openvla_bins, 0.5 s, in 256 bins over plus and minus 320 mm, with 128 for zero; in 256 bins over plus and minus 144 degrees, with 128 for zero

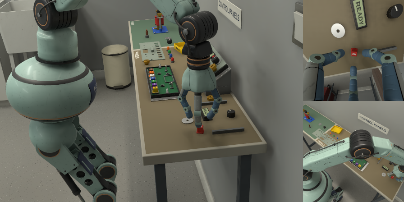R 133 44 1030, 7 90 43, 76 24 -61, 47, tips 0 -32 146, 27 16 146, -28 16 146. Base. Camera 542, -7 -90 -43

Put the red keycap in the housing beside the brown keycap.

128 130 129 128 126 127 74 128 130 128 126 127 128 130 127 128 128 128 128
